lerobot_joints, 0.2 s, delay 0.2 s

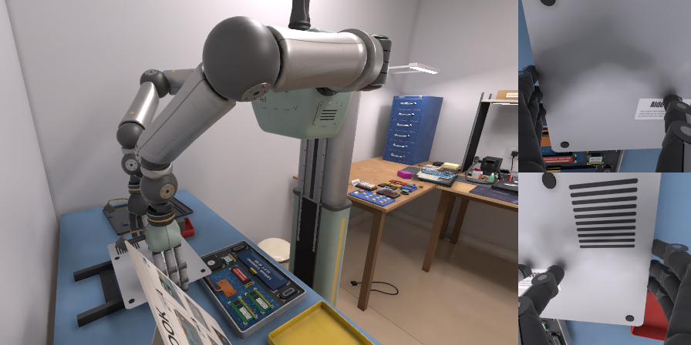R joints 87 29 -122 94 -50 -2 -121, 505 -131 68, 0 14 -99, 8 -99 -14, 91, tips 0 -55 145, 23 54 147, 0 54 146, -23 53 147. L joints 87 15 -122 92 -51 -3 -100, 491 44 67, 1 -10 -99, 8 -99 10, 126, tips 0 76 145, 23 -74 146, 0 -74 146, -23 -74 146. Torso joints 852. Base. Camera 583 598 482, -53 -80 -28, -83 55 3
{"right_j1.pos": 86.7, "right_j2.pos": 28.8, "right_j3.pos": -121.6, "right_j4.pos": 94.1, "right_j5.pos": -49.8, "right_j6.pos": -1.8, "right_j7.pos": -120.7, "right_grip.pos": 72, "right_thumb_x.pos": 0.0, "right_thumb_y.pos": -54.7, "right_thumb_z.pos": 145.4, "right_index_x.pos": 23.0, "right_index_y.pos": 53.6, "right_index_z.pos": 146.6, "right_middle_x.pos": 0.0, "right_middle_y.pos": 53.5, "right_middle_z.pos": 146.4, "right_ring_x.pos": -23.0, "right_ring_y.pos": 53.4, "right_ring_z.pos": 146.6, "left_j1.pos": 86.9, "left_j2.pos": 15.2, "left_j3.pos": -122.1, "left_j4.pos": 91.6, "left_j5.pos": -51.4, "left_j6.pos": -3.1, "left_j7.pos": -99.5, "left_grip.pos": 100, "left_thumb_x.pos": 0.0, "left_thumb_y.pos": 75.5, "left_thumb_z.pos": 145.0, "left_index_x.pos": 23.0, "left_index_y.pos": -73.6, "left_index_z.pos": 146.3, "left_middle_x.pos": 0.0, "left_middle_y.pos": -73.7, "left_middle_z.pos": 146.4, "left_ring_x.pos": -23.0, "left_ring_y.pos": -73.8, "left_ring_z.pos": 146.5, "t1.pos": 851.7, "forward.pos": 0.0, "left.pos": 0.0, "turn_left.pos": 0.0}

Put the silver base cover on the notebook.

{"right_j1.pos": 85.0, "right_j2.pos": 32.3, "right_j3.pos": -121.7, "right_j4.pos": 109.7, "right_j5.pos": -50.2, "right_j6.pos": -12.4, "right_j7.pos": -112.5, "right_grip.pos": 60, "right_thumb_x.pos": 0.0, "right_thumb_y.pos": -54.3, "right_thumb_z.pos": 145.5, "right_index_x.pos": 23.0, "right_index_y.pos": 47.1, "right_index_z.pos": 147.3, "right_middle_x.pos": 0.0, "right_middle_y.pos": 46.4, "right_middle_z.pos": 147.3, "right_ring_x.pos": -23.0, "right_ring_y.pos": 46.2, "right_ring_z.pos": 147.3, "left_j1.pos": 85.7, "left_j2.pos": 18.9, "left_j3.pos": -122.2, "left_j4.pos": 107.4, "left_j5.pos": -52.2, "left_j6.pos": -13.4, "left_j7.pos": -91.1, "left_grip.pos": 93, "left_thumb_x.pos": 0.0, "left_thumb_y.pos": 75.7, "left_thumb_z.pos": 144.9, "left_index_x.pos": 23.0, "left_index_y.pos": -66.9, "left_index_z.pos": 148.5, "left_middle_x.pos": 0.0, "left_middle_y.pos": -68.3, "left_middle_z.pos": 148.8, "left_ring_x.pos": -23.0, "left_ring_y.pos": -67.2, "left_ring_z.pos": 148.6, "t1.pos": 851.7, "forward.pos": -0.2, "left.pos": 0.2, "turn_left.pos": 0.0}
